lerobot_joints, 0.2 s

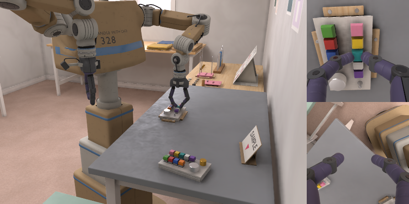R joints 126 52 -120 136 -75 14 18, 283 -319 1062, 0 0 -100, -88 47 0, 42, tips 0 -30 146, 0 29 146. L joints 85 25 -112 113 -70 -14 16, 301 197 889, -1 0 -100, 94 34 0, 9, tips 0 13 145, 0 -13 145. Torso joints 590. Base. Camera 1040 -880 1378, -60 72 -34, 77 64 -1
{"right_j1.pos": 126.5, "right_j2.pos": 52.4, "right_j3.pos": -120.1, "right_j4.pos": 135.7, "right_j5.pos": -74.5, "right_j6.pos": 14.3, "right_j7.pos": 17.6, "right_grip.pos": 33, "right_thumb_x.pos": 0.0, "right_thumb_y.pos": -29.6, "right_thumb_z.pos": 146.2, "right_index_x.pos": 0.0, "right_index_y.pos": 28.7, "right_index_z.pos": 146.5, "left_j1.pos": 84.6, "left_j2.pos": 25.4, "left_j3.pos": -111.8, "left_j4.pos": 112.8, "left_j5.pos": -69.6, "left_j6.pos": -13.8, "left_j7.pos": 16.0, "left_grip.pos": 7, "left_thumb_x.pos": 0.0, "left_thumb_y.pos": 12.6, "left_thumb_z.pos": 145.0, "left_index_x.pos": 0.0, "left_index_y.pos": -13.0, "left_index_z.pos": 145.4, "t1.pos": 590.3, "forward.pos": 0.0, "left.pos": 0.0, "turn_left.pos": 0.0}

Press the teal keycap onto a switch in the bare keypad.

{"right_j1.pos": 126.5, "right_j2.pos": 52.4, "right_j3.pos": -120.1, "right_j4.pos": 135.7, "right_j5.pos": -74.5, "right_j6.pos": 14.3, "right_j7.pos": 17.6, "right_grip.pos": 33, "right_thumb_x.pos": 0.0, "right_thumb_y.pos": -29.2, "right_thumb_z.pos": 145.8, "right_index_x.pos": 0.0, "right_index_y.pos": 28.6, "right_index_z.pos": 146.8, "left_j1.pos": 83.5, "left_j2.pos": 25.4, "left_j3.pos": -112.3, "left_j4.pos": 111.9, "left_j5.pos": -68.7, "left_j6.pos": -15.2, "left_j7.pos": 15.1, "left_grip.pos": 0, "left_thumb_x.pos": 0.0, "left_thumb_y.pos": -14.2, "left_thumb_z.pos": 130.1, "left_index_x.pos": 0.0, "left_index_y.pos": 25.0, "left_index_z.pos": 121.4, "t1.pos": 590.3, "forward.pos": 0.0, "left.pos": 0.0, "turn_left.pos": 0.0}
